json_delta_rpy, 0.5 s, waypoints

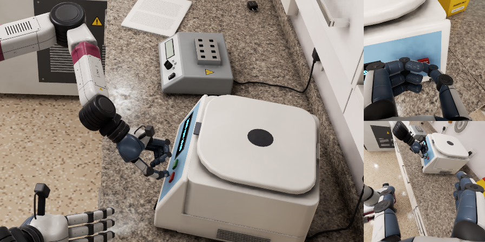R 419 -332 365, 44 73 -52, 90 -33 29, 126, tips 0 -75 145, 23 74 147, 0 74 147, -23 74 147. L 629 5 157, 75 -30 -58, -46 -87 -14, 0, tips 0 0 145, 23 -11 109, 0 -11 109, -23 -11 109. Camera 480 -1095 1293, 12 75 -65, 99 -7 10

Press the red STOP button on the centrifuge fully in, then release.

{"right": {"position": {"x": 0.0, "y": 0.1, "z": 0.2}}, "left": {"position": {"x": 9.1, "y": -2.1, "z": -4.4}, "thumb": {"thumb_x": 0.0, "thumb_y": 0.3, "thumb_z": 0.1}, "index": {"index_x": 0.0, "index_y": -0.1, "index_z": 0.4}, "middle": {"middle_x": 0.0, "middle_y": -0.5, "middle_z": -0.1}, "ring": {"ring_x": 0.0, "ring_y": -0.1, "ring_z": 0.4}}}
